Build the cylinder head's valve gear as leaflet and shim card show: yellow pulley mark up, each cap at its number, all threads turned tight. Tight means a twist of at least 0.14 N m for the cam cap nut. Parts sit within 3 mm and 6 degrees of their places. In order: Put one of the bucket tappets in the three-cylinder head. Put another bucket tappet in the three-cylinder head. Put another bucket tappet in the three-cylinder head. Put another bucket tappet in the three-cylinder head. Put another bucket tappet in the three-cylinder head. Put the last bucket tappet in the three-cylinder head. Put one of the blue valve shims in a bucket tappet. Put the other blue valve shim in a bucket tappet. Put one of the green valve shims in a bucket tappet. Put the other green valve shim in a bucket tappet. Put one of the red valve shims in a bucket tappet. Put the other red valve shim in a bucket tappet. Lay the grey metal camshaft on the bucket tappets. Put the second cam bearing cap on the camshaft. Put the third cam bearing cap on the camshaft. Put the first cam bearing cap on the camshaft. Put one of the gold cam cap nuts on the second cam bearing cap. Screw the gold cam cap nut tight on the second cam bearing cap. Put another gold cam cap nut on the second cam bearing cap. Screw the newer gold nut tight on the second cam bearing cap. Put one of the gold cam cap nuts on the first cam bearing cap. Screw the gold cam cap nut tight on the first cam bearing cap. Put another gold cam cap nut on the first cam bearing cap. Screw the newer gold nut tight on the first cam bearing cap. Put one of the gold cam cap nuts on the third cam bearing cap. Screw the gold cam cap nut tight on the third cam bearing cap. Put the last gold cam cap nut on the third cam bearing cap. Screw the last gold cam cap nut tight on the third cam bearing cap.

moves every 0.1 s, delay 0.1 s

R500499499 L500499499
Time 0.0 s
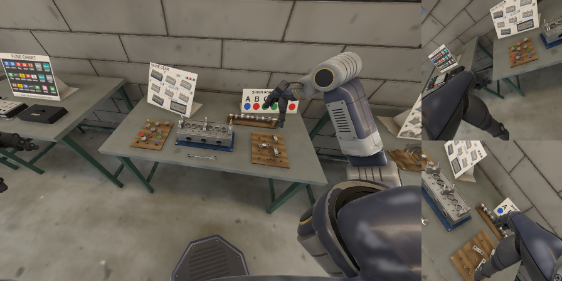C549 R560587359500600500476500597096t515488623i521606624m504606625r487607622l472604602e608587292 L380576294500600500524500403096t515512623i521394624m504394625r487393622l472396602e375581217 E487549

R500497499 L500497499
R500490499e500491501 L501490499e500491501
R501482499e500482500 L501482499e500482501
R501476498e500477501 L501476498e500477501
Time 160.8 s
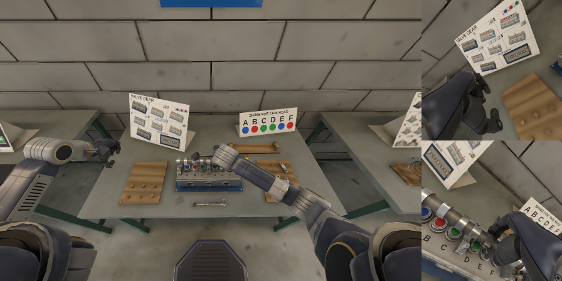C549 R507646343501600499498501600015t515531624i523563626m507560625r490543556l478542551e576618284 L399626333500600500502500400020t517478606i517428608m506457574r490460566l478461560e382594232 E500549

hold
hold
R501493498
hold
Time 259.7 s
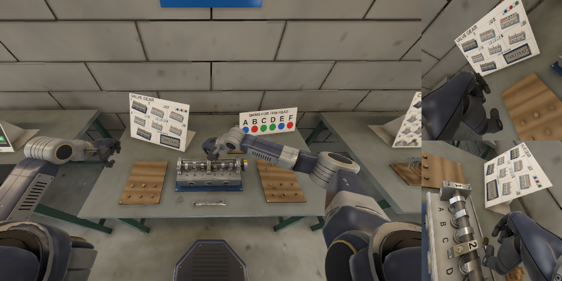C549 R497649352500600499427500568010t517530606i517565608m506543574r490540566l479539560e587592300 L399625333500600500502500400020t517478606i517428608m506457574r490460566l478461560e381594233 E500549

R498499475t505501500
R513499489
R521500508
R515500519
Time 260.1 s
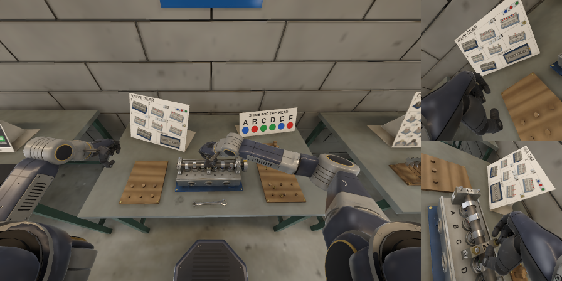C549 R497649346500600500427500568010t518529607i517565608m506543574r490540566l479539560e590593299 L399625333500600500502500400020t517478606i517428608m506457574r490460566l478461560e382594233 E500549

R505501524
R488500509
R480499490e487500508
R486499479e496502502
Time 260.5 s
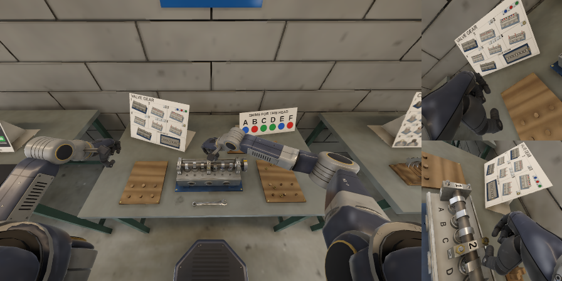C549 R497649352500600499427500568010t518529607i517565608m506543574r490540566l479539560e587592301 L399625333500600500502500400020t517478606i517428608m506457574r490460566l478461560e381594233 E500549

R498499475
R513500488t503502499
R521500508t500501499
R515500519
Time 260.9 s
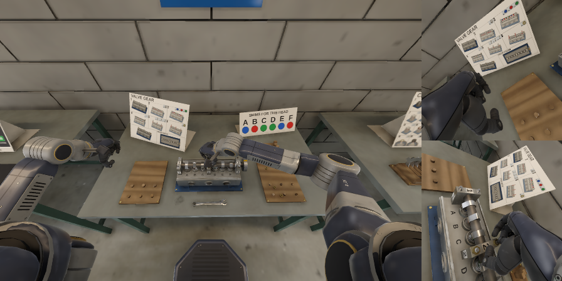C549 R497648346500600500427500568010t518529607i517565608m506543574r490540566l479539560e590593299 L399625333500600500502500400020t517478606i517428608m506457574r490460566l478461560e382594233 E500549

R505500524
R488500508
R480500489e487499508
R486499479
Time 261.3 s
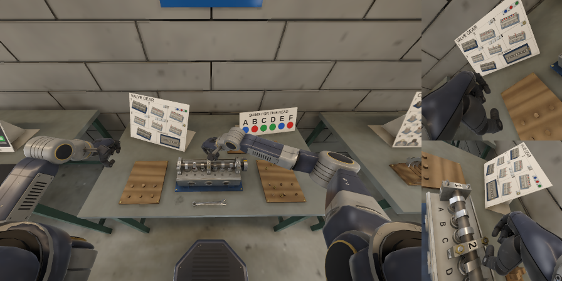C549 R497649352500600500427500568009t518530606i517565608m506543574r490540566l479539560e587592301 L399625333500600500502500400020t517478606i517428608m506457574r490460566l478461560e381594233 E500549

R497499475
R511499488t505501500
R521499508t501500500
R515500519
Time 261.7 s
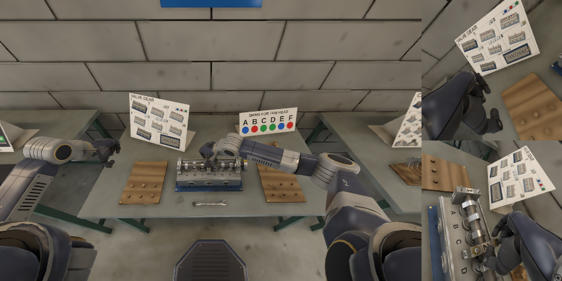C549 R497649346500600500427500568010t518530606i517565608m506543574r490540566l479539560e590593300 L399625333500600500502500400020t517478606i517428608m506457574r490460566l478461560e382594233 E500549

R505501524
R488500508
R480499489e487500508
R486499478
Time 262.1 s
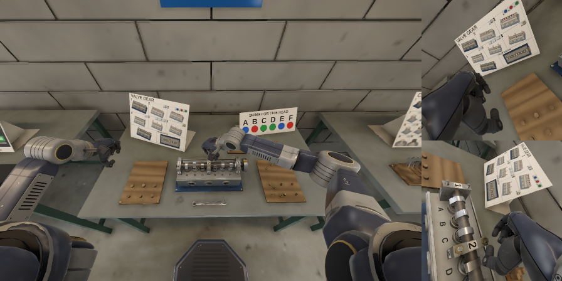C549 R497649353500600500427500568010t518529606i517565608m506543574r490540566l479539560e587591301 L399625333500600500502500400020t517478606i517428608m506457574r490460566l478461560e381594233 E500549

R497499474
R512499488t504501500
R521500508t501500500
R515500519
